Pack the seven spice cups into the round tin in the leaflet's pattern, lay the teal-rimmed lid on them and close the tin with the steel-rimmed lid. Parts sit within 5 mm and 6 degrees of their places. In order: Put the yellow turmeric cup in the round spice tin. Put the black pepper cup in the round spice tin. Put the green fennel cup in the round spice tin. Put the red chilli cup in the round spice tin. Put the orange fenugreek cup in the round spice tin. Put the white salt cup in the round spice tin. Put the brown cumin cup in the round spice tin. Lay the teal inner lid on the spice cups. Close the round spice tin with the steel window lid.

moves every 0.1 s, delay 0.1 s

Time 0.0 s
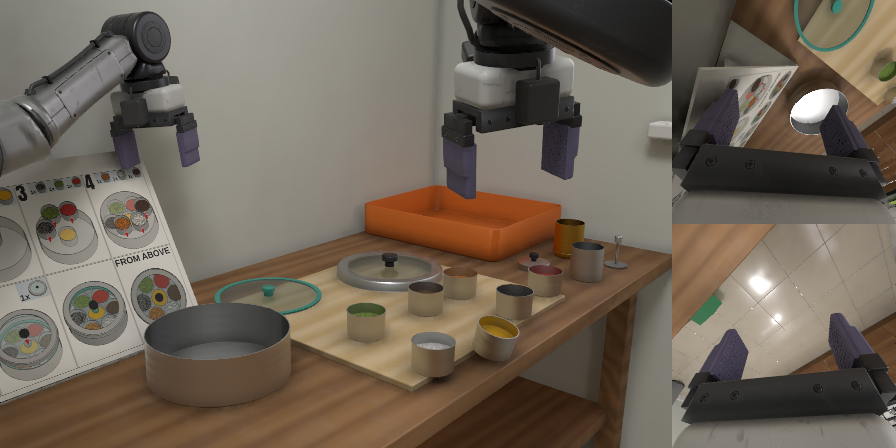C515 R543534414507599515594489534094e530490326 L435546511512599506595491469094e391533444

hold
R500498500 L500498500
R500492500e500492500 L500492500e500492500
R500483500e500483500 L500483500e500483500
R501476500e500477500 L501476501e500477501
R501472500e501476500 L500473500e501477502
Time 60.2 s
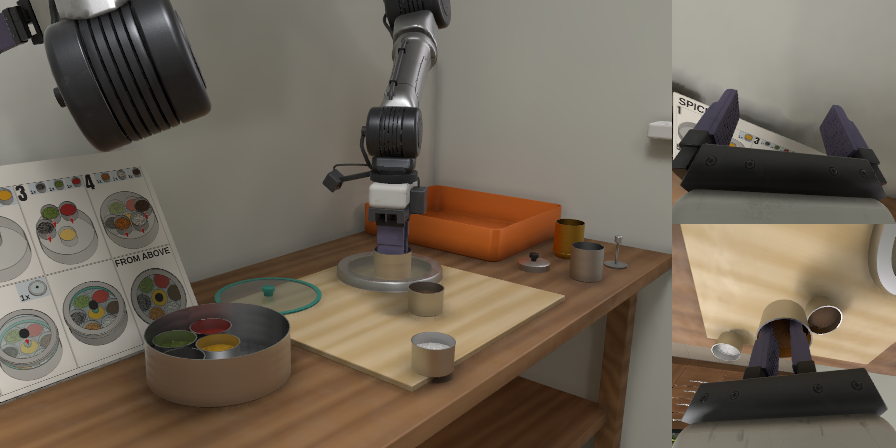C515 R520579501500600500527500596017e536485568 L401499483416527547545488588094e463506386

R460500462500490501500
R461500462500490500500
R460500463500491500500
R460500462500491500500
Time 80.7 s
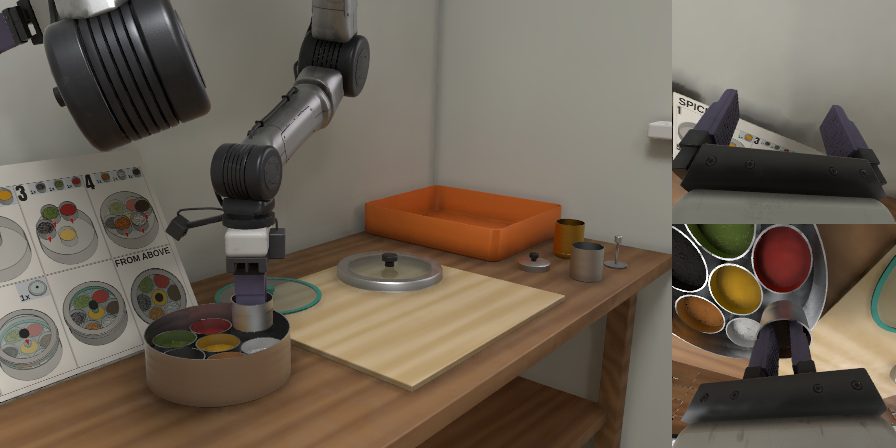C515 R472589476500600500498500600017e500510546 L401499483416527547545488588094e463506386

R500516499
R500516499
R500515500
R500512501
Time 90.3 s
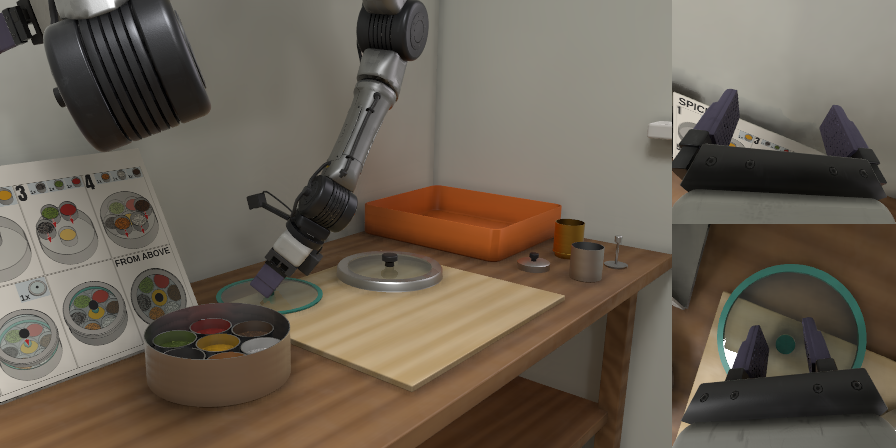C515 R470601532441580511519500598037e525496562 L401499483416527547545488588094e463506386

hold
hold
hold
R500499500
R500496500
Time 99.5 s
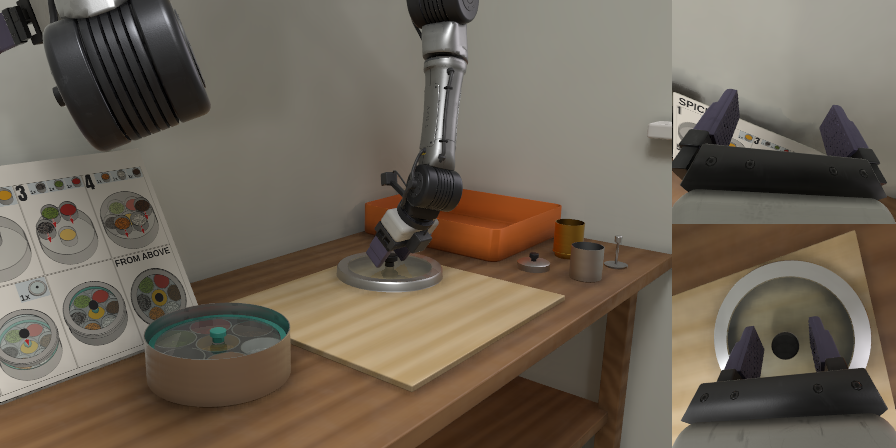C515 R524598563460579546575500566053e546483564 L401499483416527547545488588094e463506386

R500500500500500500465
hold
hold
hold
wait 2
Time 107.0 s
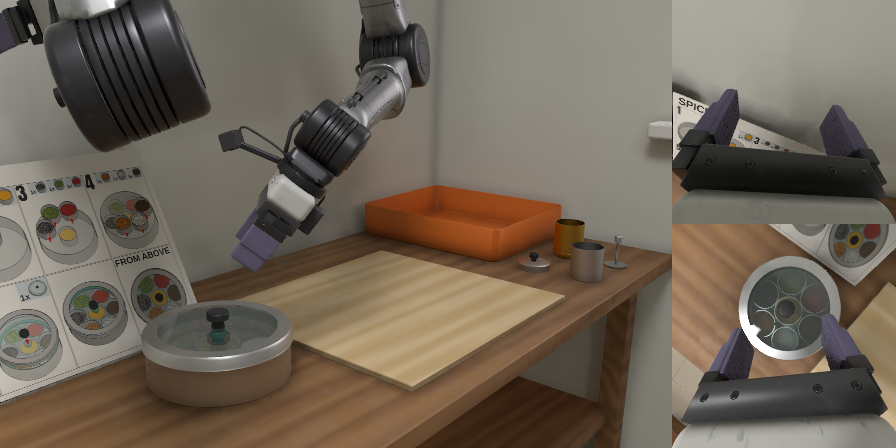C515 R474565465439579495493500600083e524508542 L401499483416527547545488588094e462507386

R517482501
R508492500
R503498500
R500500500
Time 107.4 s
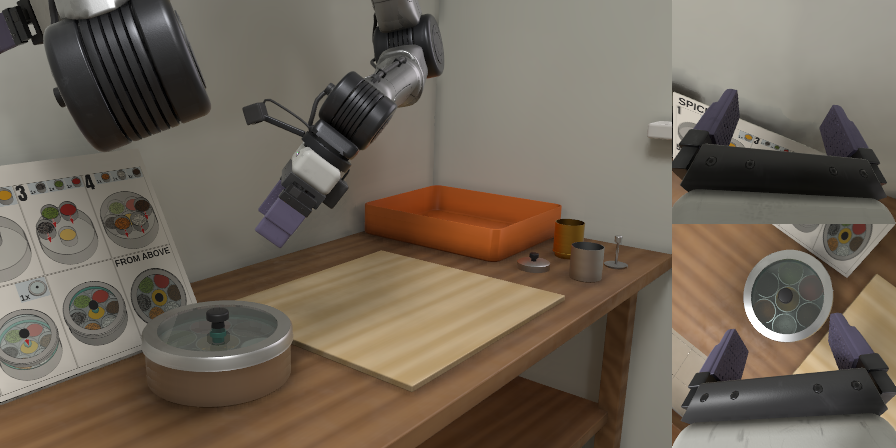C515 R479558466439579496493500600094e530505544 L401499483416527547545488588094e462506386

R500500500
hold
hold
hold
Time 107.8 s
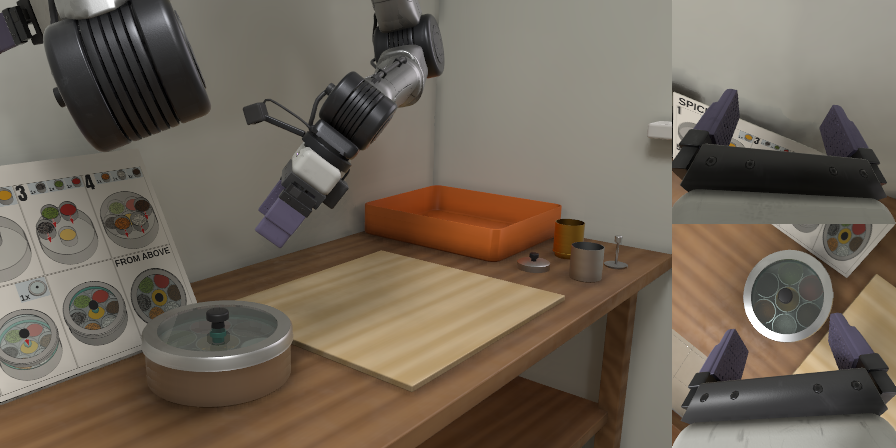C515 R479558466439579496493500600094e530505544 L401499483416527547545488588094e463506386

hold
hold
hold
hold
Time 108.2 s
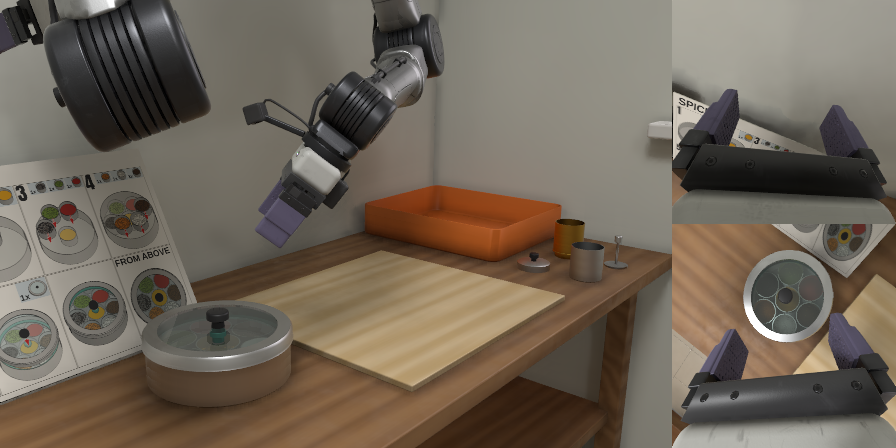C515 R479558466439579496493500600094e530505544 L401499483416527547545488588094e463506386

done
